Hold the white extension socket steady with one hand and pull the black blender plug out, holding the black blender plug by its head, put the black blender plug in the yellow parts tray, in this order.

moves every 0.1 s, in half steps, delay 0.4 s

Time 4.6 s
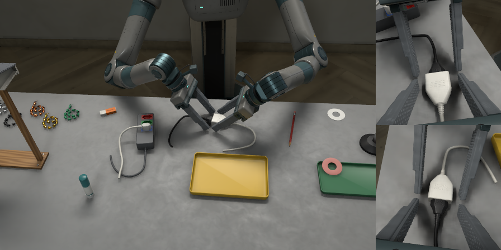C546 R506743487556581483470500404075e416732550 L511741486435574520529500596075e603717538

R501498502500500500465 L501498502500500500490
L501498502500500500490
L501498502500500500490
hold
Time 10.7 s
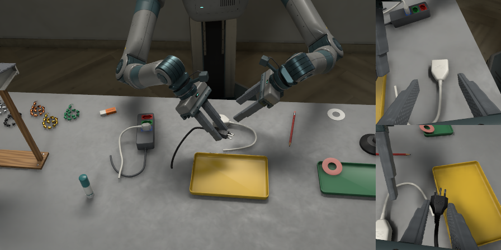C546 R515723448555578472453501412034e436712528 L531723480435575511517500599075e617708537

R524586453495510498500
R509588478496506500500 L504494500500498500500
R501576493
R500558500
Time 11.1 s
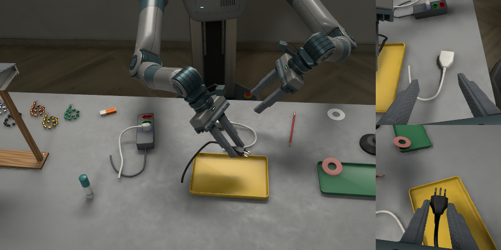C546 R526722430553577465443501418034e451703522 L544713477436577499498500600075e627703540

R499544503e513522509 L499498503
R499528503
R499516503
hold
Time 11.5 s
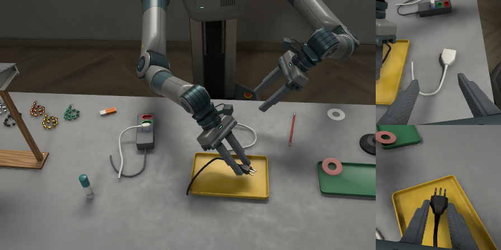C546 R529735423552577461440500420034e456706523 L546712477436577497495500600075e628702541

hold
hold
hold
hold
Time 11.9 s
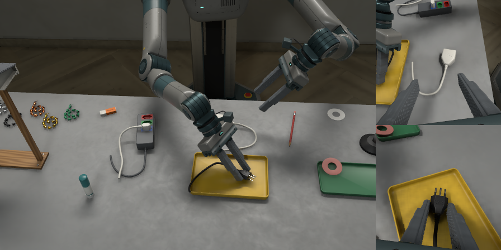C546 R529741423551577461440500420034e457709524 L546712477436577497495500600075e629702541

hold
R495496503 L496498502
hold
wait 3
R499496503500500500522
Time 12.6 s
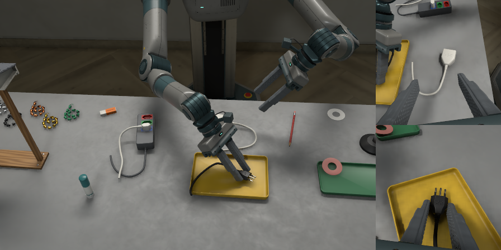C546 R529741423551577461440500420034e457709524 L546712477436577497495500600075e628702541

hold
hold
R499498503
R499496503
R497490504
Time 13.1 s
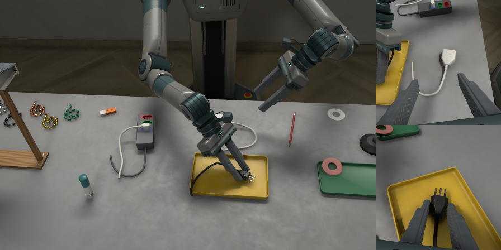C546 R529741423551577461440500420042e456709524 L546712477436577497495500600075e628702541

R495478504
R491462509
R487444511
R481428516
R474414519
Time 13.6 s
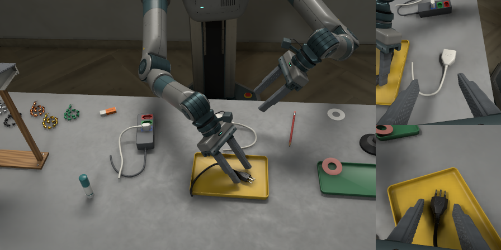C546 R529741424551577461440500420056e456709524 L546712477436577497495500600075e628702541

R466402526
R463394529
R463396529e472466489
R467406527
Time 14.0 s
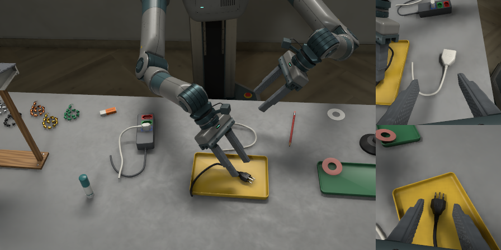C546 R527733425551577461440500420056e454707523 L546712477436577497495500600075e628702541

R474426524
R479442517
R488466512
hold
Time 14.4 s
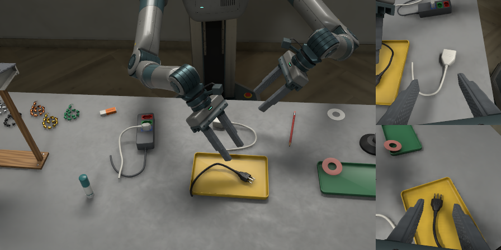C546 R521717429551576461439500420056e448702522 L545712477436577497495500600075e628702541

hold
hold
hold
hold
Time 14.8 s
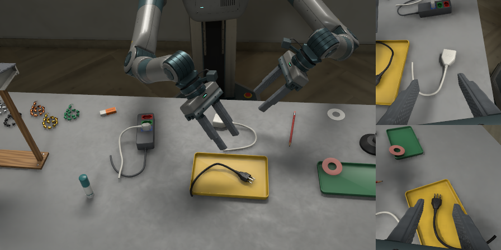C546 R518709431551577461440500420056e445699521 L545712477436577497495500600075e628702541

hold
hold
hold
hold
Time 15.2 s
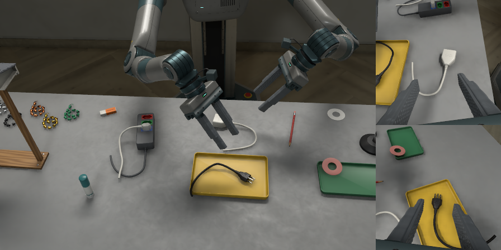C546 R518709431551577461440500420056e445699521 L545712477436577497495500600075e628702541

hold
hold
hold
hold
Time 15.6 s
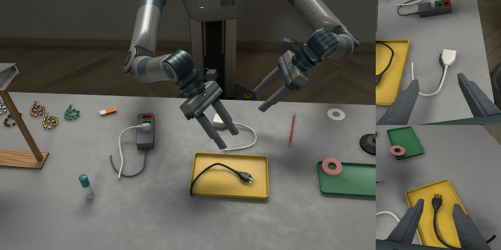C546 R518709431551577461440500420056e445699521 L545712477436577497495500600075e628702541

done
